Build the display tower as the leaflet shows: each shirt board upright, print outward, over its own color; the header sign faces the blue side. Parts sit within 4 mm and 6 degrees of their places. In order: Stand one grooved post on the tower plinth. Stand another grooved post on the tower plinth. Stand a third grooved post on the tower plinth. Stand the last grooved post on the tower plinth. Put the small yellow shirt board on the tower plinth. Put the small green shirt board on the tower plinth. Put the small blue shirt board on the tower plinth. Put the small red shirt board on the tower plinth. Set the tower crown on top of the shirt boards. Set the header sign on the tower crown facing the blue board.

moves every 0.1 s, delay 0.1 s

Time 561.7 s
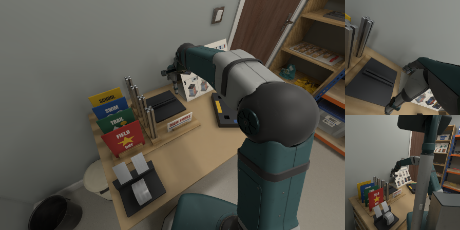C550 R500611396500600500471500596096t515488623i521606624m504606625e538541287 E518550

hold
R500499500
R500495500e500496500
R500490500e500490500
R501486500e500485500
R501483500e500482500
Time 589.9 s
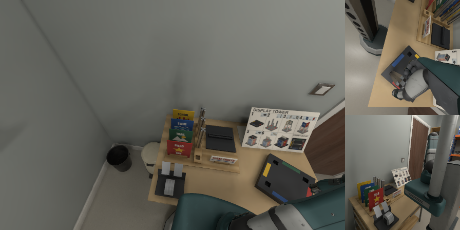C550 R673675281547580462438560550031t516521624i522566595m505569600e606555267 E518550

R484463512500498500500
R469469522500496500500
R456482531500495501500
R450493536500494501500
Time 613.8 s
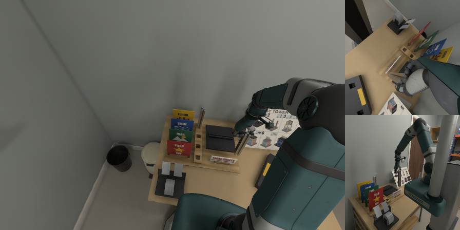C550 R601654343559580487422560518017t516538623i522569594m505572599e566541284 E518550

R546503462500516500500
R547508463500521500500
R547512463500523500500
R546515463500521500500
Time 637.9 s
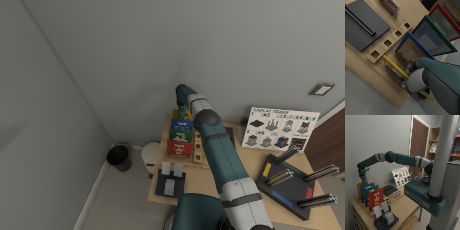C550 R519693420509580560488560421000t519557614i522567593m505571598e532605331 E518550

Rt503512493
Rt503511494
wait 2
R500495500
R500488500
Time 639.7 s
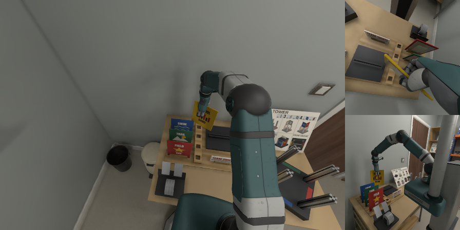C550 R557658397539579547449561439000t520560614i523569593m505572598e549560312 E518550

R554480465499524500500
R553480465499524500500
R553481465499523500500
R553480465499523500500
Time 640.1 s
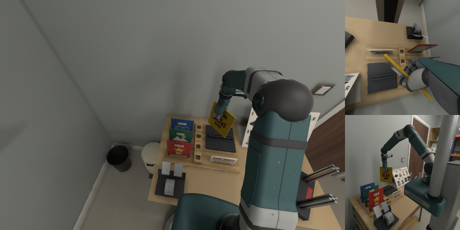C550 R580650381552580531431560460000t520560614i523569593m505572598e558551302 E518550

R553480465499524500500
R553480465500524500500
R552480465500523500500
R552480464499523500500
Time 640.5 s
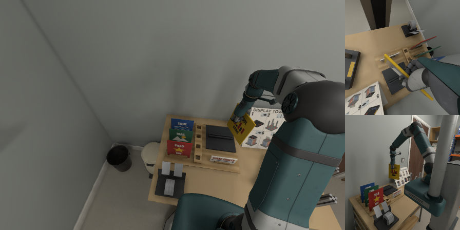C550 R602642366559580512422560485000t520560614i523569593m505572598e566545292 E518550

R551480464499524500500
R551481464500524500500
R551482464500523500500
R551484464500521500500
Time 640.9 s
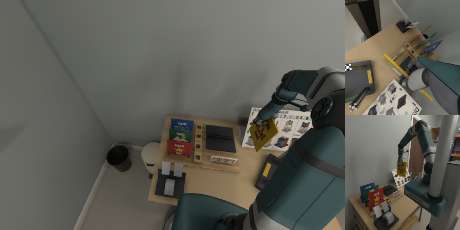C550 R624634349560580491421560512000t520560614i523569593m505572598e572542284 E518550

R552487464500521500500
R552490463500520500500
R552493464500518500500
R550496466500516500500
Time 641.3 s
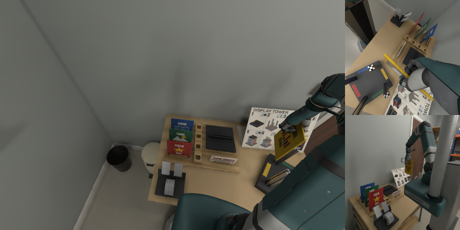C550 R645629333555580475428560534000t520560614i523569593m505572598e580543279 E518550

R543500470500513500500
R535502476500509500500
R524502484500506500500
R515502491
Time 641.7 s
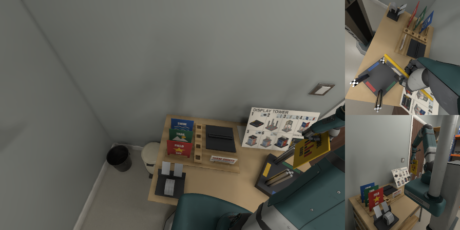C550 R660629322550580467433560544000t520560614i523569593m505572598e588546278 E518550

R506502496500501500500
hold
R500499500
hold
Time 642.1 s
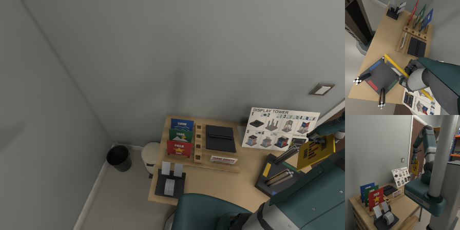C550 R662630321550580466434560544000t520560614i523569593m505572598e589547278 E518550

hold
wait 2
R496503500500503500500
R492506500500506500500
R492507500500506500500
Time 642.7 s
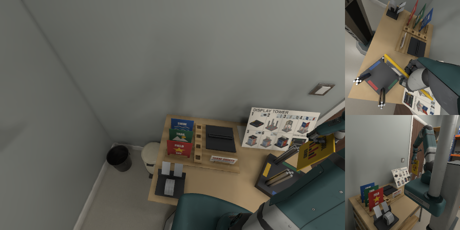C550 R661631321549580465435560546000t520560614i523569593m505572598e588546278 E518550

R494508500500504500500
R497509500
R499510500
R500509500
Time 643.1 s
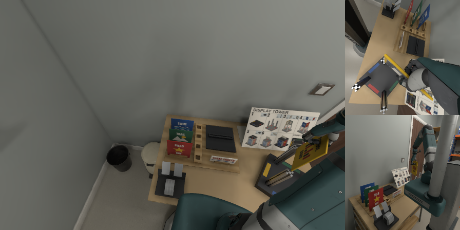C550 R659634321547580462437560550000t520560614i523569593m505572598e588546278 E518550

R500507500
R500504500
hold
hold
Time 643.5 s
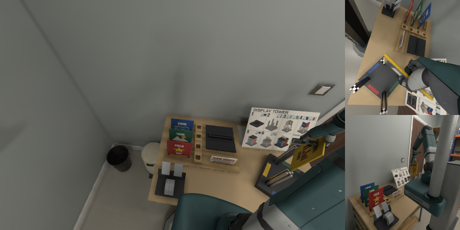C550 R659637321547580462437560549000t520560614i523569593m505572598e589547278 E518550

hold
R500505500
R500510501
R500516501
R499521501
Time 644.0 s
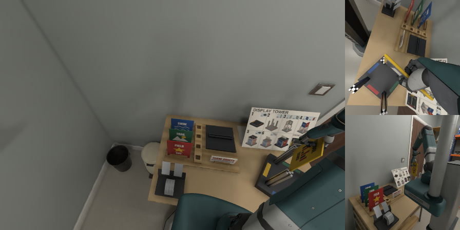C550 R659640321547580463437560549000t520560614i523569593m505572598e590548279 E518550

R499526500
R500529500
R500534500
R500536500
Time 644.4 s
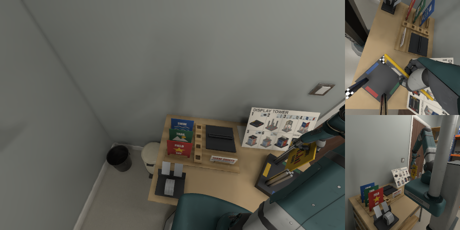C550 R659651321547580462437560549000t520560614i523569593m505572598e593551282 E518550

R500537500
R500536500
R499536500
R499536500
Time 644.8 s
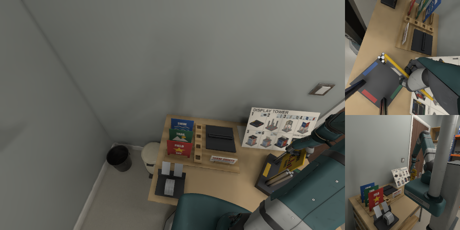C550 R659667321547580462437560549000t520560614i523569593m505572598e598557286 E518550

R500535500
R500532500
R500524500
R500516500
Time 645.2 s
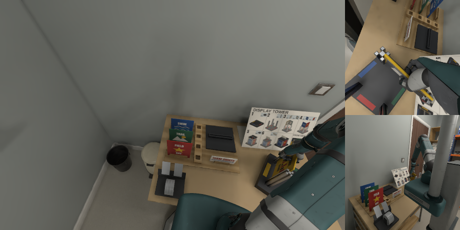C550 R659681321547580462437560549000t520560614i523569593m505572598e603564289 E518550

R500511500
R499509500
hold
R500501500
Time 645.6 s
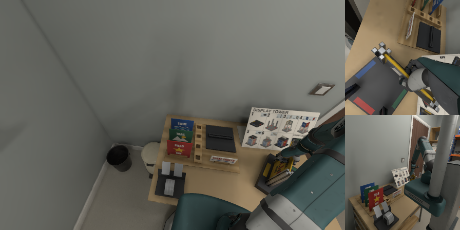C550 R659685322547580462437560549000t520560614i523569592m505572598e604565290 E518550

R500501500500501500500
hold
hold
Rt502487507i500499500m500499500
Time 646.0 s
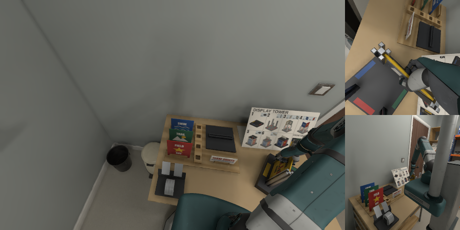C550 R659685322547580462438560550000t520560614i523569592m505572598e604565290 E518550

Rt502484508
Rt503484507
Rt503483506i500501500m500501500
R500500500t499489503
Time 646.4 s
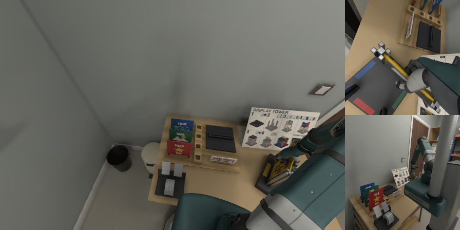C550 R658686322547580462438560550012t523542622i523568592m505571598e604566290 E518550

Rt496493501
Rt494495501
Rt496498500
Rt498500500
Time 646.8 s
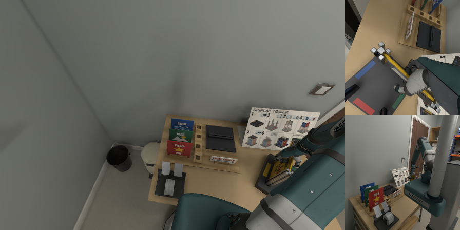C550 R658686322547580462438560550021t517534624i523569592m505572598e604566290 E518550

Rt498501500
Rt498501499
hold
R500499500t499500500
R499495501
R498488501
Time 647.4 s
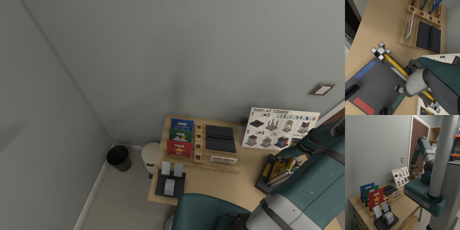C550 R658685322547580462438560550020t515535624i523569592m505572598e603565290 E518550

R498476501
R498465501500499500500
R495454502500498500500
R487450505500495500500
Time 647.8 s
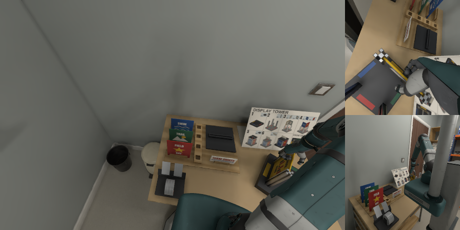C550 R657671322548580463437560549020t515535624i523569592m505572598e598558287 E518550

R468465511500487500500t500499500
R450484517500480500500
R442497521500477500500
R440501522499476501500
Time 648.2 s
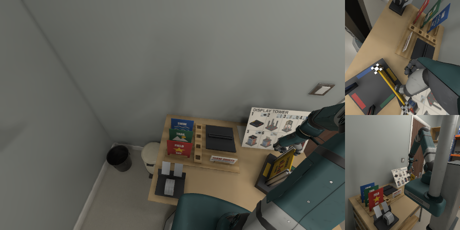C550 R639662329556580477427560532021t515534624i523569592m505572598e585548285 E518550

R441503521499475501500
R441503520500475500500
R441503521500475500500
R441502521500475500500
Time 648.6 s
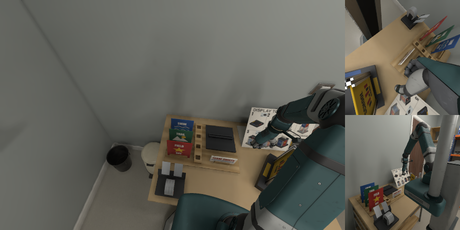C550 R615662339560580498420560504021t515534624i523569592m505572598e573544287 E518550

R441502521499476500500
R442502521500476500500
R442503521500475500500
R442503522500475500500
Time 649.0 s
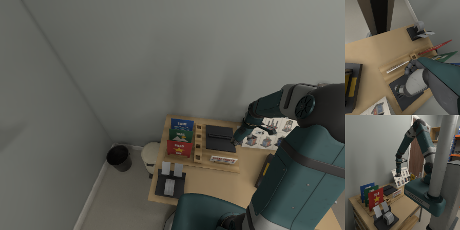C550 R590663348557580519424560476021t515534624i523569592m505572598e562542289 E518550

R442503522500475500500
R442503522500475500500
R442503522500475500500
R442502522500475500500
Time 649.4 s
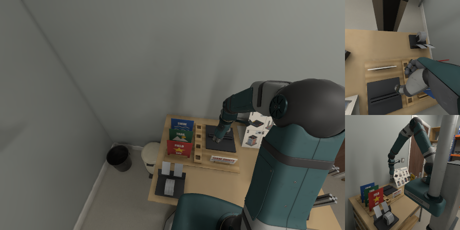C550 R565664358547580538437560450021t515534624i523569592m505572598e552543292 E518550

R443502522500475500500
R444503523500475500500
R443503523500475500500
R443503522500475500500
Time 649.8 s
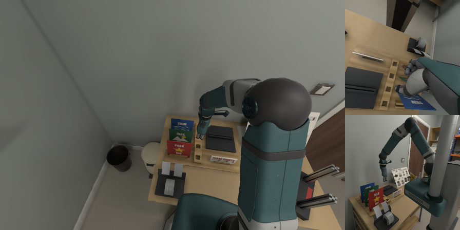C550 R540665368531580551459560431021t515534624i523569592m505572598e542547297 E518550

R444504522501476500500
R447507521501477500500
R458514518501481500500
R470521513500486500500
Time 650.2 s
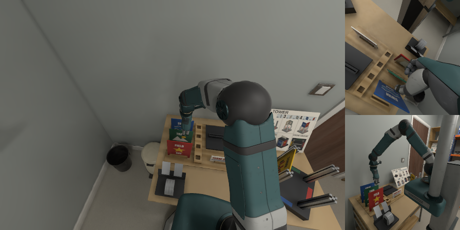C550 R518668377513580559483560422021t515534624i523569592m505572598e533554303 E518550

R484520507500493500500
R494515502
R500508500
hold
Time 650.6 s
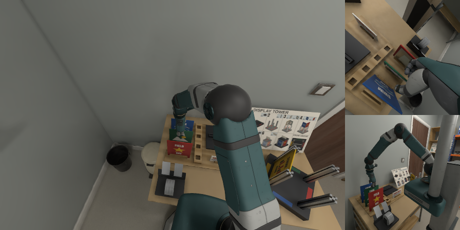C550 R514675378509580559488560421021t515534624i523569592m505572598e530558307 E518550

hold
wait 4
R498504500500499500500
R497509501
R497516501
